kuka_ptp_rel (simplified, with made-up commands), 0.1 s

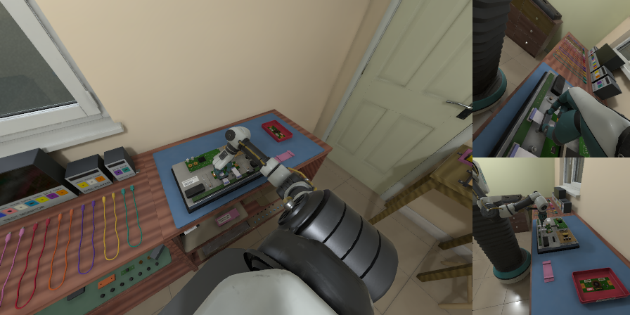R joints 15 40 91 76 -93 -68, 424 -359 94, 1 -1 -100, 26 97 0, 10, tips 15 29 124, 16 65 125, 7 44 74, -10 40 66, -22 39 60. Torso joints 410. Base. Head -46 46. Camera 47 -60 714, 48 -50 -72, -72 -70 0

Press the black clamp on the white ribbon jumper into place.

GRIP(18.8)
